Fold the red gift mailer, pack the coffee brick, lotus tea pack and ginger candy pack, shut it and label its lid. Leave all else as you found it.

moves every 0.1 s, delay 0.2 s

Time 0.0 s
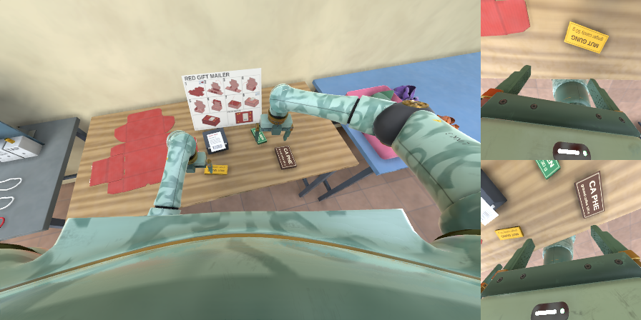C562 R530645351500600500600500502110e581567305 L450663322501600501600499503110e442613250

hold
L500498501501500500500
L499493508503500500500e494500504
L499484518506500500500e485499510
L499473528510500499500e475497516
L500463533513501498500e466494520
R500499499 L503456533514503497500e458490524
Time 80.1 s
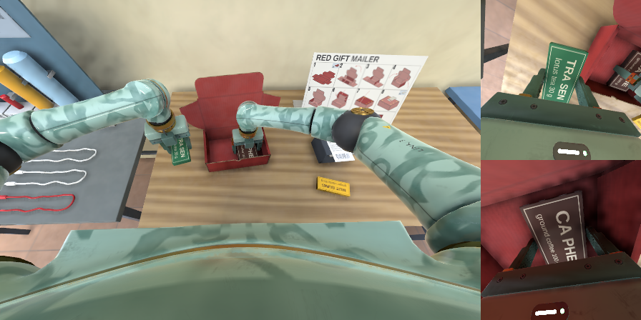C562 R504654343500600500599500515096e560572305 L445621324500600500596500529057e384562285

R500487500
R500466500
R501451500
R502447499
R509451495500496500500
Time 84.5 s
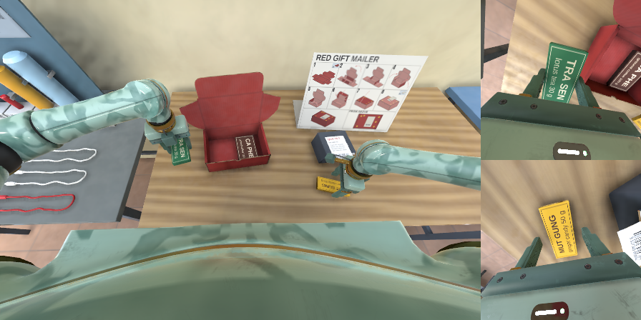C562 R586651300500600499526500597078e629554260 L445621324500600500596500529057e383562285

hold
hold
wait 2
R500499500500500500467
hold
hold
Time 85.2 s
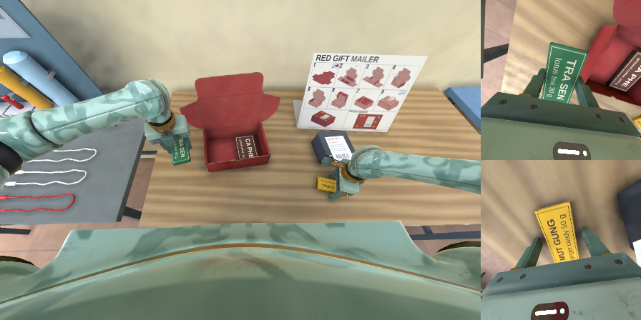C562 R586654300500600500526500596078e628555261 L445621324500600500596500529057e384562285

R499500499
hold
hold
R500500500
hold
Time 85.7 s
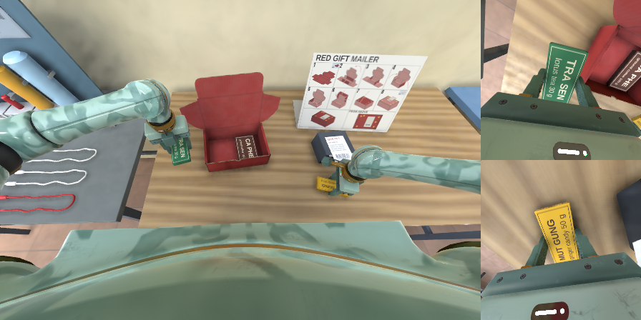C562 R586654300500600500526500596052e628555261 L445621324500600500596500529057e384562285

hold
R500490500 L521503508500503500500
R500479500 L543506517500505500500
R501475500 L553507520500506501500
R501478499 L553507519501506500500
R500486499 L552507519501506500500
L548507518501506500500e548510516
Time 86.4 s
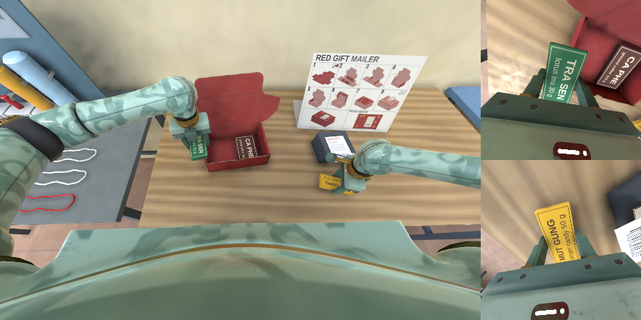C562 R586646300500600501526499596052e629552259 L462624331499600499598501522057e396565294

L531504511501504499500
hold
L501499500
hold
R501499500
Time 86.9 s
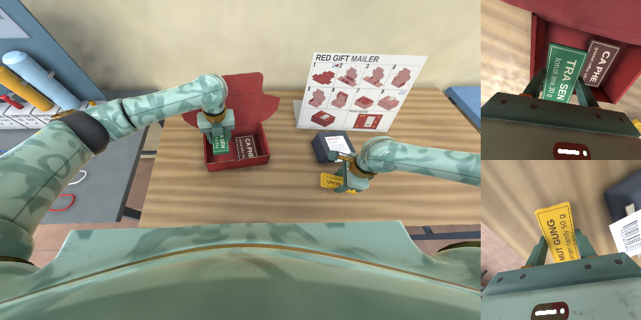C562 R586644300500600500526500596052e630551258 L478626337500600500599500515057e415568301

hold
L500503500
L499522505
L500542509
L500553507
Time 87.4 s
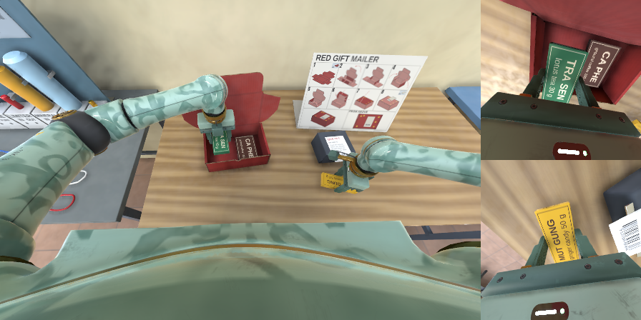C562 R586644300500600500526500596052e630551258 L478630338500600500599500515057e416570301

L500553503
L500539500501500500500
L499522499
L499509499
hold
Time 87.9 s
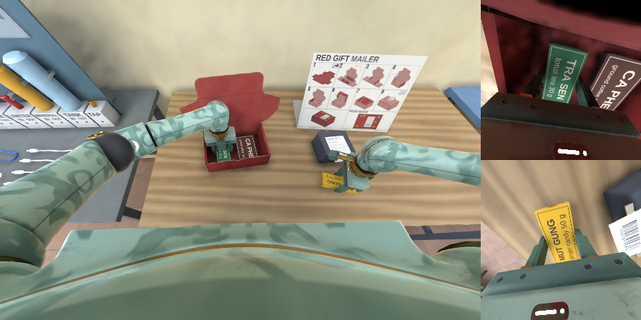C562 R586644300500600500526500596052e630551258 L478652340500600500599500515057e423580297

L500500500
hold
R497497500500501500500 L500500500500500500512
R484486503500507500500
R469474507500513500500 L500496500
R461469510500516500500 L500477500
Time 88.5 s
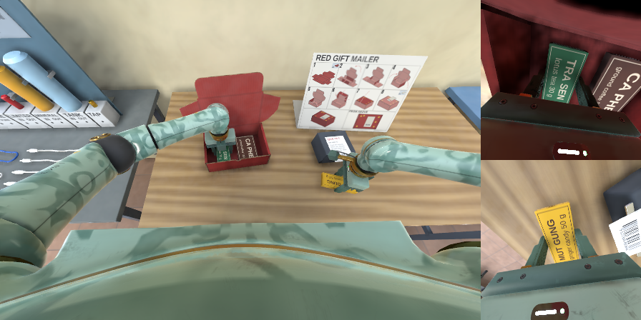C562 R585643300500600500528500596052e630551259 L478653340500600500599500515068e423581296

R459471511500517500500 L500457500
R458474513500517500500 L500447499
R457477515500517500500e479502539 L498446498
R456481518500517500500 L489450493
R455484519500517501500 L478457487
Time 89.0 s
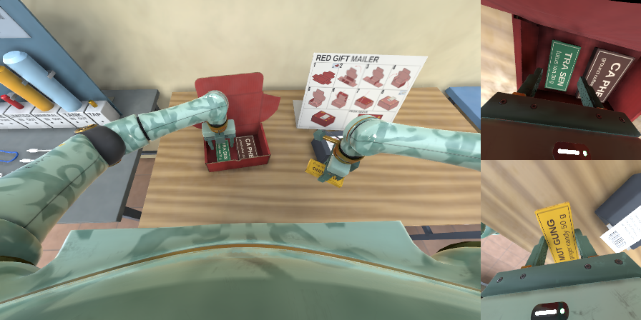C562 R564628307500600500556500583052e622552275 L478635340500600501599500515069e417572300

R454487520500517501500 L467469479
R455491521500517501500 L459481474
R456495523500517500500 L455487471
R456497525501517500500 L458489473
R456500525501517501500 L473493482
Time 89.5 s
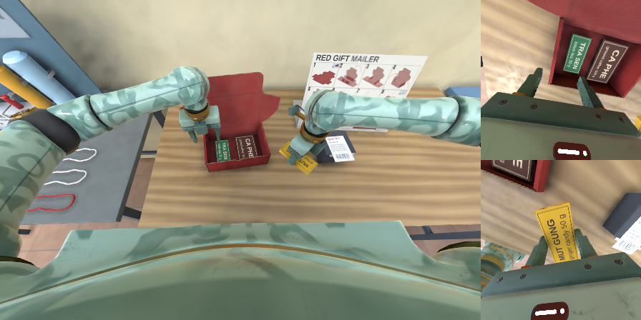C562 R540621318500600499579500561052e604553296 L463618330500600501599500515069e396562295

R457503526500516501500
R459507527500516501500
R459509528501517501500 L500500500
R460511528501517501500
R463511526501516501500
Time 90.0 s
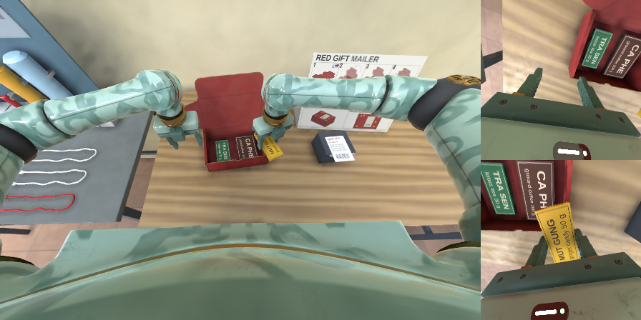C562 R517623332501600499594500534052e580555308 L454616324500600500599500515069e389561291

R477507516501510501500
hold
hold
hold
R500500500
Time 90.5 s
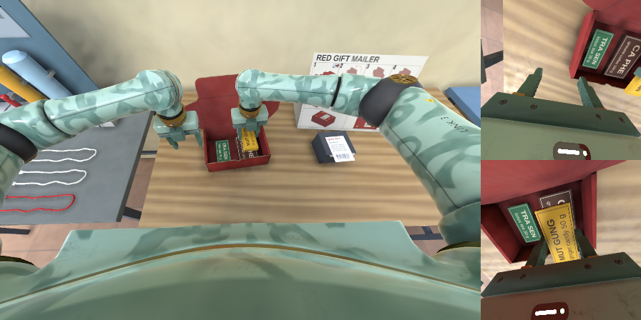C562 R505627341500600500599500516052e568557310 L453616324500600500599500515069e389561291

hold
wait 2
R501500500
R501500500
hold
R501499499
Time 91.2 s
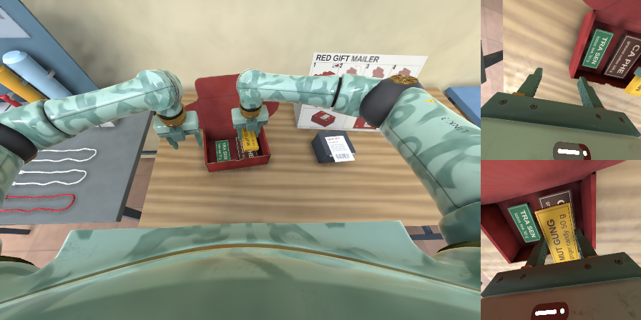C562 R505627342500600500599500516052e568557310 L453616324500600500599500515069e389561291

hold
hold
R498519504500501499500
R497538508
R498545505
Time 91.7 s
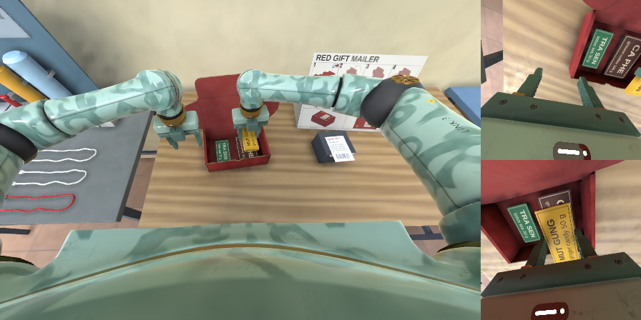C562 R505630343500600500599500515052e567559310 L453616325500600500599500515069e389561291

R499541501
R500530499
R500518499
R500508500
hold
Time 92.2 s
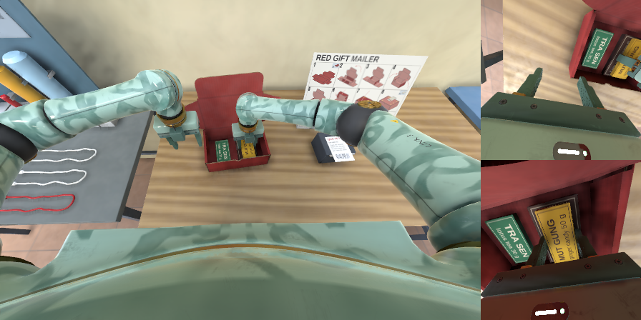C562 R504648344501600500599499515052e561568307 L453616324500600500599500515069e389561291

hold
R500500499500500500512 L500477504500512500460
R500497499 L500454509500525500460
R500478500 L501444511500530500460
R500457500500500501500 L502444512500530500471e507473512
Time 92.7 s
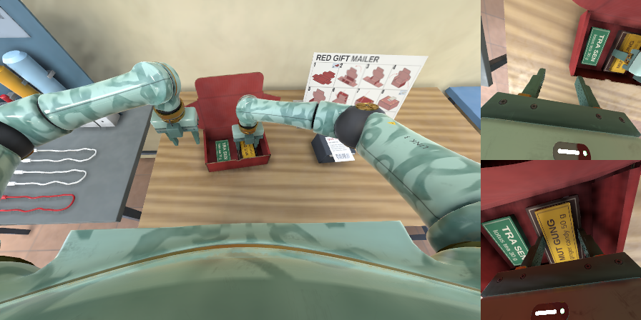C562 R504648344501600500599499515064e561569306 L453606326500600500600500498029e389555293

R504449499500500503500 L504445515500530500500
R509451497499500507500 L507447517500530500500
R522460496497500514500 L511450521500530501500
R534468496496500521500 L516453524500530501500
R542476500495500525500 L524462529500530500500
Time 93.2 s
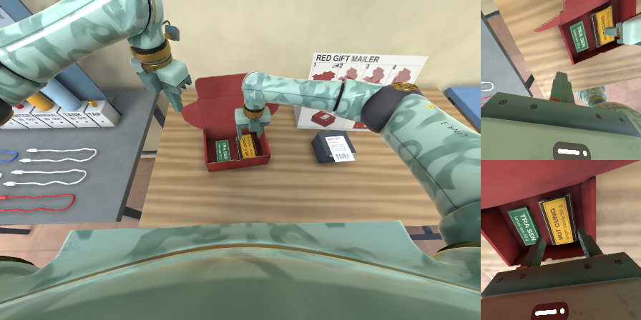C562 R509625343489599499598511515064e577559308 L456578335500600500583500445000e396540300

R544481506495500526500 L530472534500530500500
R543485514495500527500 L534488537501530500500
R543487519496500526500 L538503537501529500500e554502516
R543490523497500521500 L538517535501529500500e556511512
R542491527497500515500 L535522531502527500500
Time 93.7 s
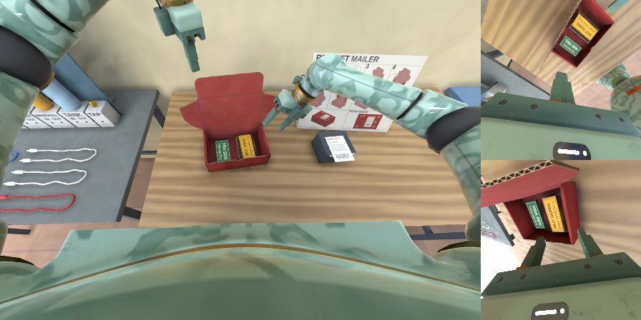C562 R531615347445583492582555512064e603562293 L472566353500600499540499409000e420534310

R540492531498500508500 L521517517501517500500
R536493534 L507508506
R528493531
R521493528
R518494526 L500500499501500500500
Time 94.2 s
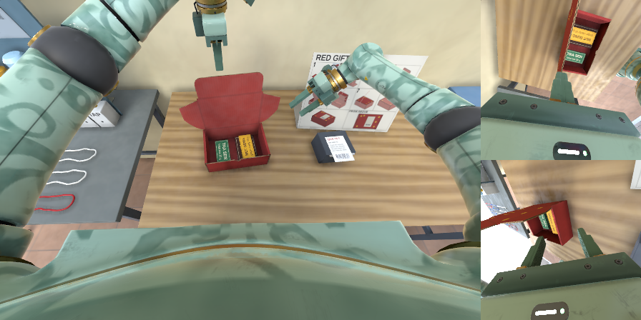C562 R551611364434574490573567511064e597560298 L482573362500600499515499401000e435539311

R512496517
R503498506500500499500
hold
hold
hold
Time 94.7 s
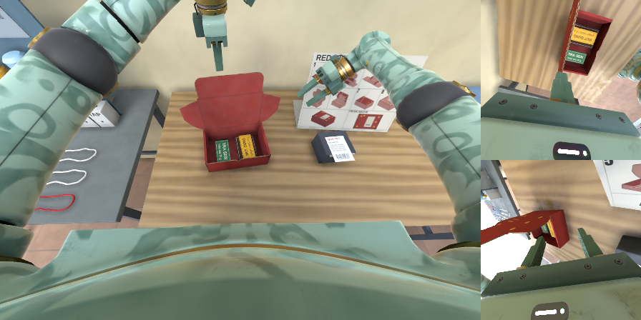C562 R556609371434574490574567511064e585556306 L482573362500600500515500401000e435539311

R500500500
hold
R500499499500500500460
R500499499500500500460 L500506499
R500500499500500500460 L500514499
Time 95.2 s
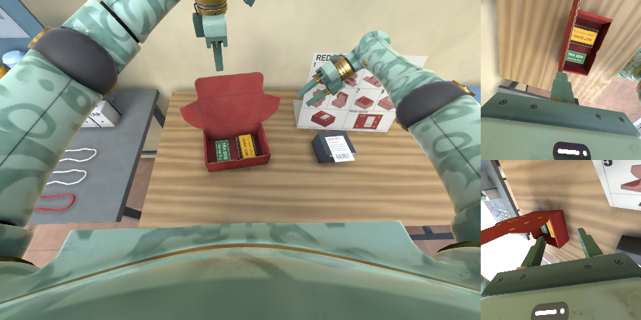C562 R557609371434575490574566511063e585556306 L482573362500600500515500401000e435539311

R500500500500500500477 L500515499
L500510500
L500505500
L500504499
L501504493
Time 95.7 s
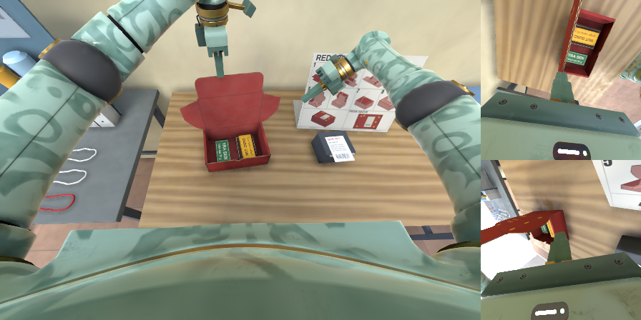C562 R557609371434575490574566511000e584556306 L482578362500600500515500401000e434543311

L503505485
L503507480
L504511479
L503516480
L503521481
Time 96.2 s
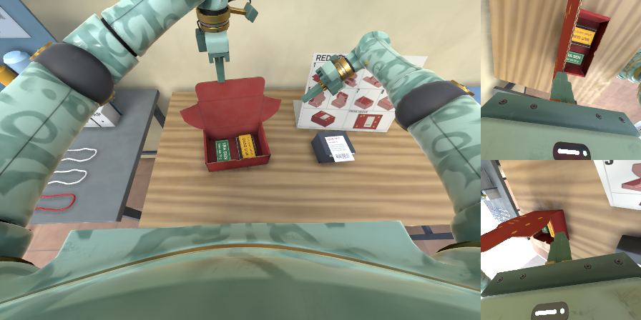C562 R557609372434575490574566511000e584556307 L483578355500600501515501401000e429544311

L503527485
L502530488
L502526490e497522496
L502523490
L502523493500499500500
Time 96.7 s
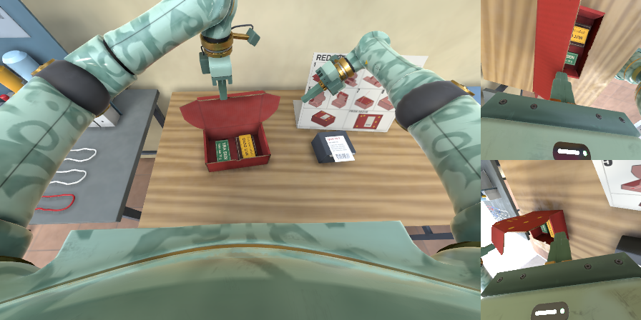C562 R557609371434575490574566511000e584556306 L485587347500600500515500401000e425549309

L501524498
L500524502
L499523504
L498522507
L497520511
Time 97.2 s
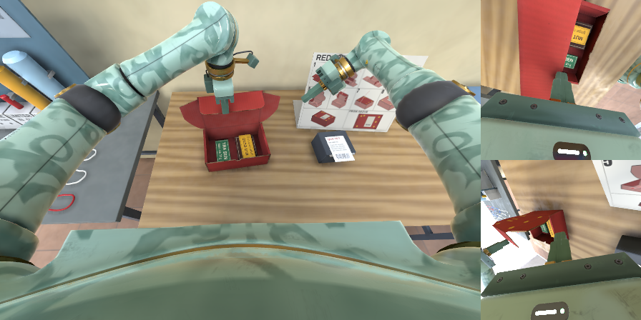C562 R557609371434575490574566511000e585556306 L485599345500600500516500401000e425558307

L497517513
L497513513
L500503495e500506498
L504492473
L502482464500497499500
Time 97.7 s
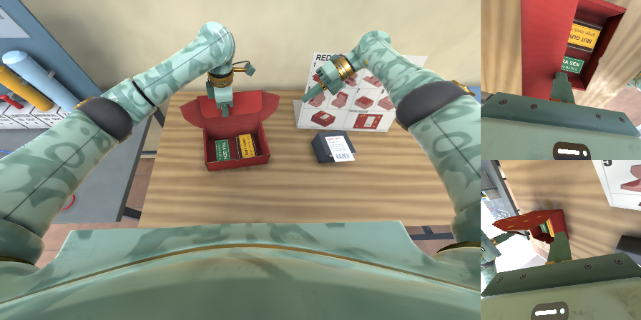C562 R557609371434575490574566511000e584556306 L484607349500600500516500401000e428565305

L497477466498493498500
L485484476494486497500
L474494487491479495500
L468500493490474493500
L466501494490472493500e463505484
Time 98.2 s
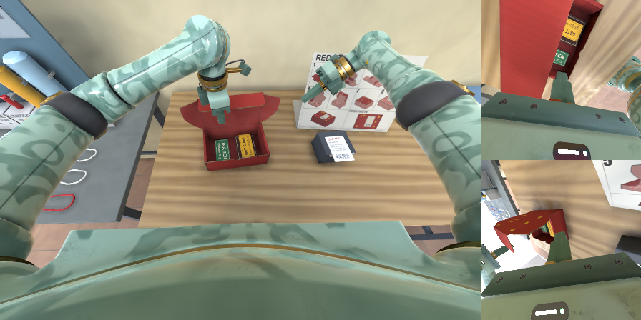C562 R557609371434575490574567511000e584556306 L479600336505600494535493407000e414560304

L465502494490471493500
L465502495490471492500
L466503496490472491500
L467503498491472491500
L469504501492473490500
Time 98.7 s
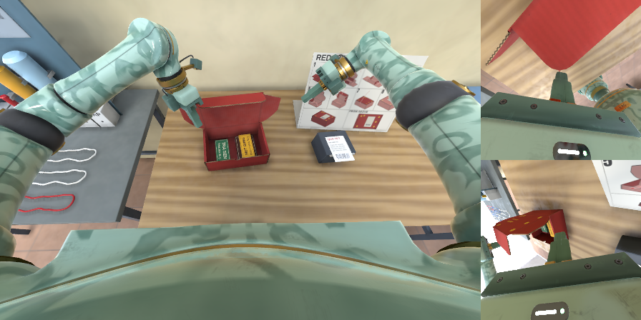C562 R557609371434575490574567511000e585556306 L462601333524596485572472436000e398562296

L470506504494473488500
L471508507496473486500
R499499499 L472508510497473485500
R487500498 L474509515497473485500
R473500497e504511495 L476509520498474485500e490512476
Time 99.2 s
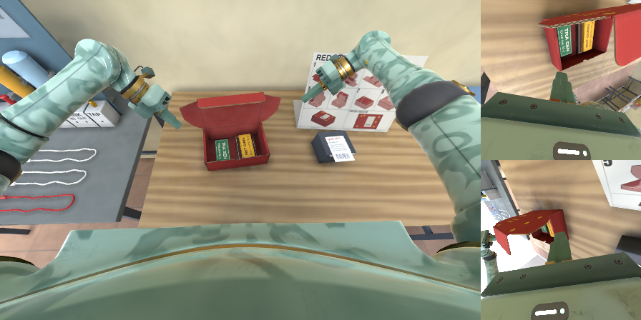C562 R557609371434575490574567511000e585556306 L446604336551586493584449482000e381565281

R465499497 L484509532499481489500
R464499498 L495508544499490494500
R476500499 L503505535
L504502515
hold
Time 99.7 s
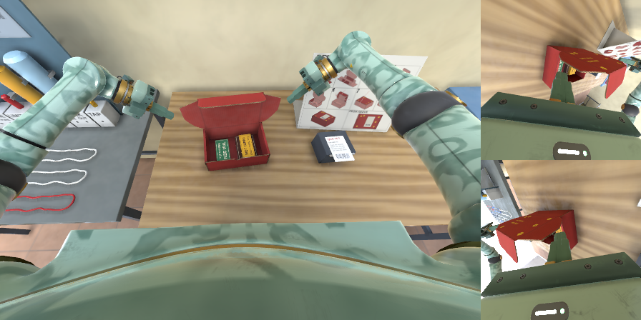C562 R541610370435575490574566511000e585560304 L438609353566574509573433512000e382571278

R500498498
hold
hold
R492499496 L506499501
R485498493500501500500 L512499502500501500500
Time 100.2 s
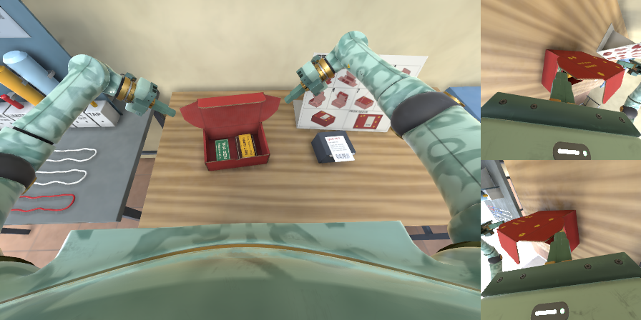C562 R540609370434575490574567511000e585560304 L439609354566574510574433511000e383571279

R486499494 L513499502
R491499497 L509500502
R495499499 L505500501
R496499498 L504500498
R497499492 L505500492
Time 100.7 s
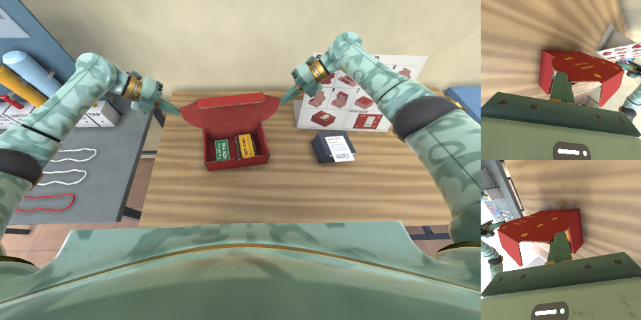C562 R535609368435575490574566510000e587562303 L443609355566575509574434511000e385571281

R498499485501500501500 L507500485
R496499480 L511500481
R492499477 L514500480
R488499478 L517501481
R485499479 L520501483
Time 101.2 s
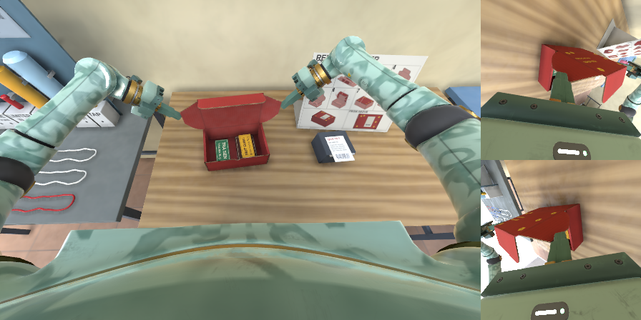C562 R535609361435575491575566510000e595564298 L445609348565575510574434511000e381572276

R484500481 L521501487
R482500484 L522501490
R480500488 L524501494
R479500491 L524501497
R477500494 L524500500
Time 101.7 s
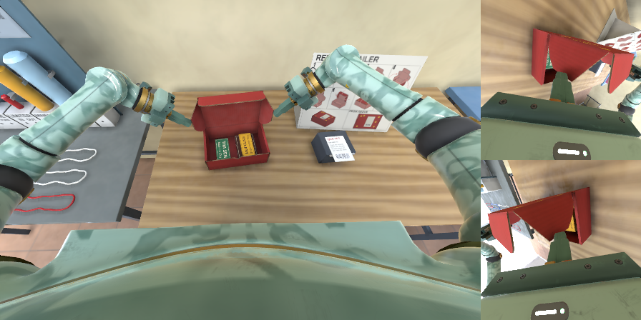C562 R527609352434575491574566511000e598566295 L455609342566575509574433511000e381574275

R482500497 L518499502
R507499500 L493498498
R534498502 L466498493
R548497503 L452497489
R546496507 L454496493
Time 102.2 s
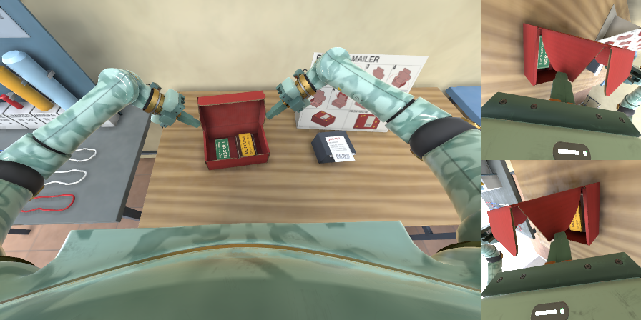C562 R526609351434575491574567510000e599567294 L457609341566575509574433511000e381574275

R523495523 L472495515
R499494536 L490494534
R491496527 L500496529
R495498510
L501498499
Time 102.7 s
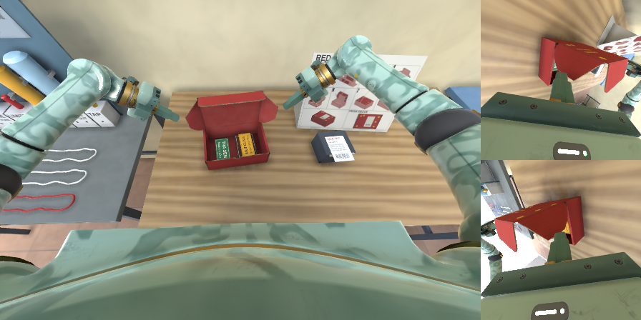C562 R536607362434574490573567510000e595563298 L444607348566574509573433511000e381570276

hold
hold
hold
hold
hold
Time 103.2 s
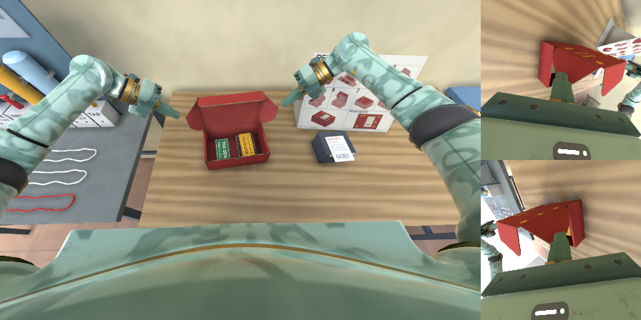C562 R536607362434575491574567510000e594563298 L444606349566574509574433511000e381570277

R482500500 L518500504
R466501501500499500500 L534501509501499500500
R466501499 L534501508
R475500496e492499504 L526500503
R480499494 L521498500
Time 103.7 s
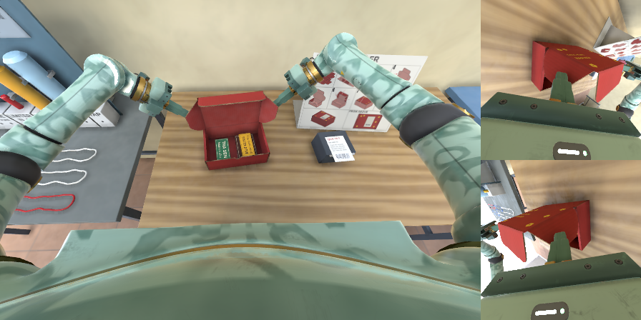C562 R527607362434575490574567511000e591564300 L453607351566574510574433511000e384572280

R485500493 L517499498e508506504
R493504486 L511503489
R500507478 L507507479
R503511473 L506511474
R503515474 L505515474
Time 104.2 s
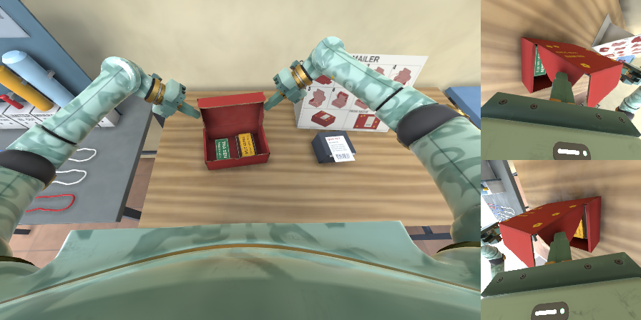C562 R520608356434575491574566511000e592565299 L462608347566574511574433511000e387575281

R503518476 L504518476
R503520478 L505520478
R503522480 L504522480
R502523482 L503524482
R502525485 L503525485
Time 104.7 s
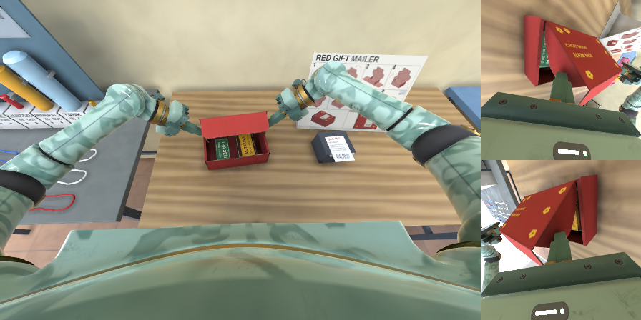C562 R521616345434575491574567511000e599570293 L464616336566574511574433511000e384578274

R501525487 L503525487
R501524490 L502524490
R501520493 L501520493
R500503498 L500504498
R500486503 L499486503
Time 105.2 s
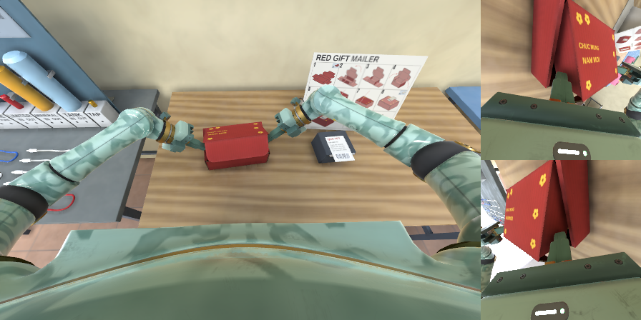C562 R522628339434574490574567511000e601575287 L465628330566574511573433511000e383583267

R501479507 L498479506
R502482508 L496481507
R507488506 L492487504
R513493504 L486493500
R527492505 L472492498
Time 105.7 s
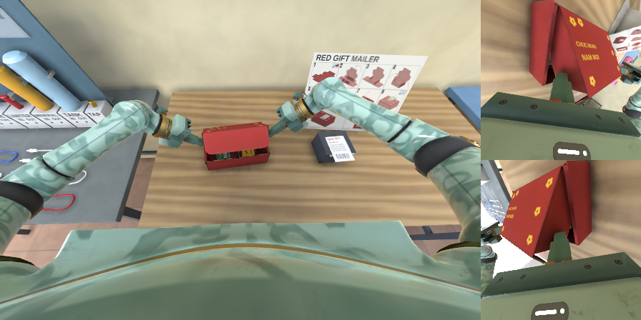C562 R524622341434574490574567511000e602573288 L463621332566574510574433511000e382580269

R537488505502501499500 L462488500500500501500
R526485493506504495500 L475486508499500503500
R507484479510507492500 L494485516499500504500
R496483472512508491500 L505485520499500505500
R492483471513508492500 L509485521499500505500
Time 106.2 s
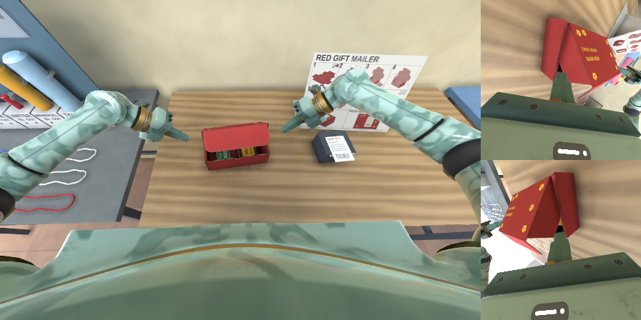C562 R535616339439579500579561512000e612567281 L451615335564577510576436512000e377574268

R491482471513507492500 L509485522499500505500
R491483472511506492500 L509486520499500505500
R495489483507504495500 L505491512500500504500
R498496494 L502497504
hold
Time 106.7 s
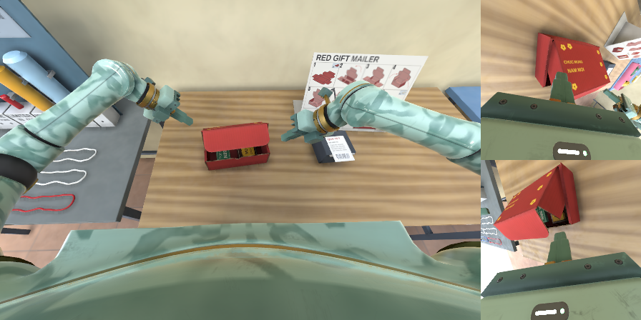C562 R531607325452584524588546513000e619562275 L455609345557582508581443512000e384571280

hold
hold
R481501495 L518501499
R462502490500501500500 L538502499
R454502490 L547502502e527511517
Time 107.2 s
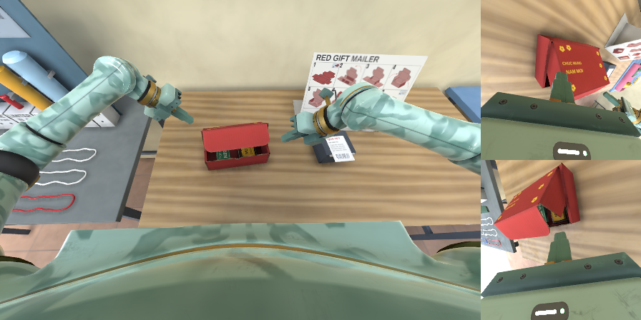C562 R528608324452584523588546513000e618563277 L458609345556582509581443512000e385571282

R453501492 L547501504
R453501493 L546501505
R454502494 L545501504
R462505496 L538504500
R472510499 L529507496
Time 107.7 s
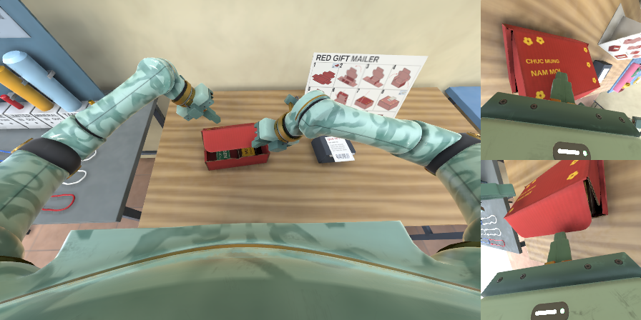C562 R503609320452585524588546513000e599572291 L483610347556582508581443512000e401575292

R485514500501500501500 L516508493
R495516499 L506508492
R499518502 L502507493
R499520508 L502506493
R499520513 L501507493
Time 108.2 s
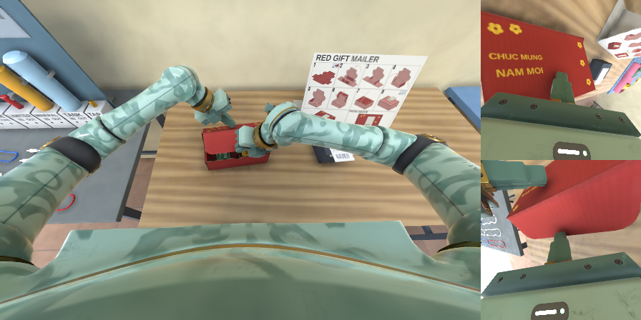C562 R495616320452584524588547513000e592577293 L491614345556582509581443512000e406577293

R499518514 L501508493
R499515510 L501511492
R500513505 L501514491
R501512499 L501515491
R503510494 L501515492
